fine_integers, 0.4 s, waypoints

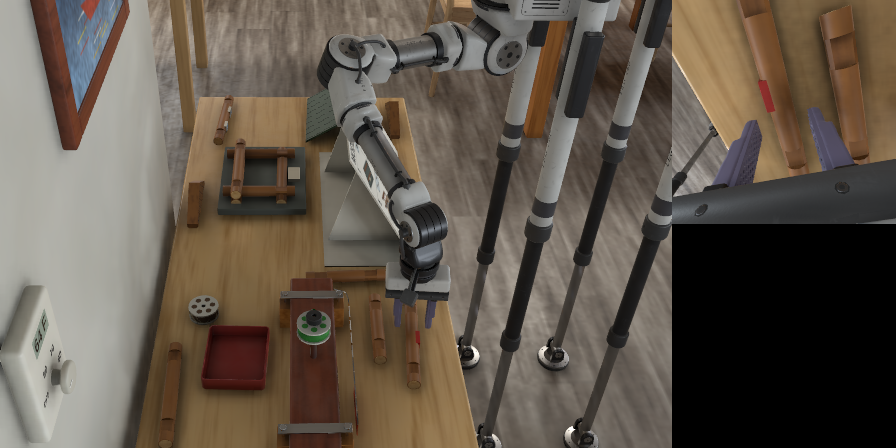R 439 477 39, -1 0 -100, 100 -10 -1, 45. Base. Camera 655 1507 1094, -5 -78 -63, -100 4 3
43885,47745,3886,-23203,-21078,100,4527,0,0,0

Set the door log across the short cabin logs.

43932,47872,1408,-23201,-21075,89,527,-11,-25,-1
